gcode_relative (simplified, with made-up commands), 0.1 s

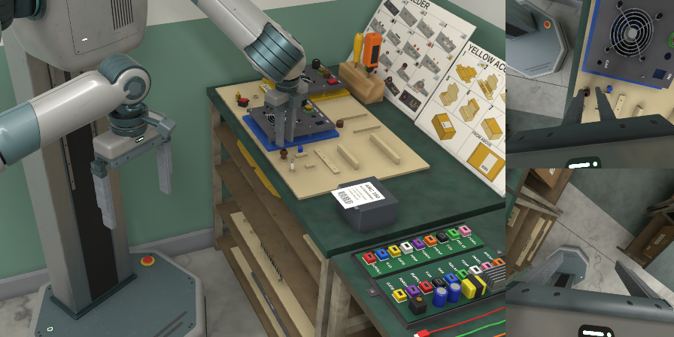R 467 -233 299, 0 0 -100, 0 -100 0, 128. L 320 424 71, 0 0 -100, 11 99 0, 28. Base. Camera 1229 -819 1027, -52 64 -57, 77 64 1

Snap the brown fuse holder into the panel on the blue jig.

T2 G91 G1 X1.3 Y-2.3 Z0.2
